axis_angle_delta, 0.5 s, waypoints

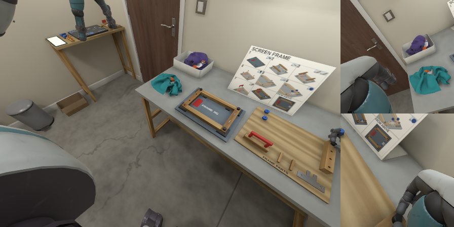R 797 -579 35, 0 0 -100, 98 22 0, 5, tips 24 39 134, 27 74 136, 9 54 93. L 541 517 446, 0 0 -100, -100 0 0, 119, tips 21 13 152, 30 -130 154, 6 -130 154. Base. Camera 197 35 601, 55 29 -78, 46 -89 0

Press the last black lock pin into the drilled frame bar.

right position: 0.0 0.0 0.8; gripper: 0.0; thumb: 0.1 0.7 -0.3; index: 0.1 -0.6 -0.3; middle: 0.0 0.0 -0.7
left position: 0.0 0.0 0.0
base: 0.0 0.0 0.0
